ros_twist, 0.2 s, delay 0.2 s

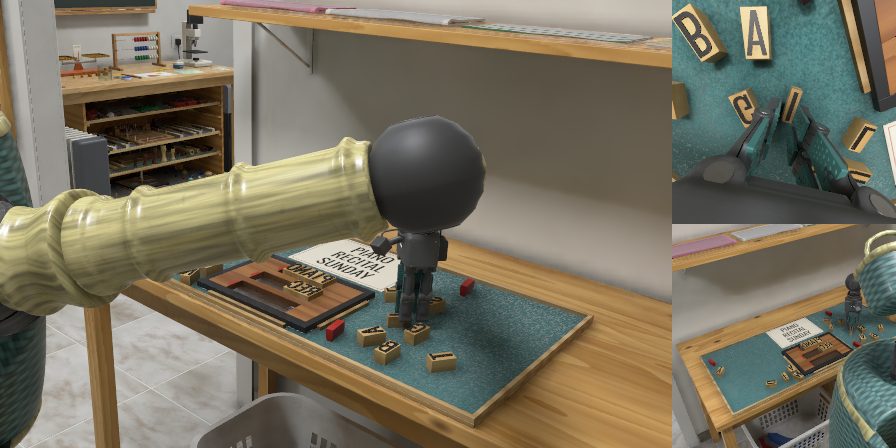R 703 -357 46, -1 0 -100, 61 79 -1, 19. Camera -206 -1054 601, 67 66 -34, 71 -70 4

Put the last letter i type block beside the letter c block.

twist: {linear: {x: -0.002, y: 0.009, z: 0.080}, angular: {x: 0.02, y: 0.00, z: -0.46}}
gripper: {position: 0.052}
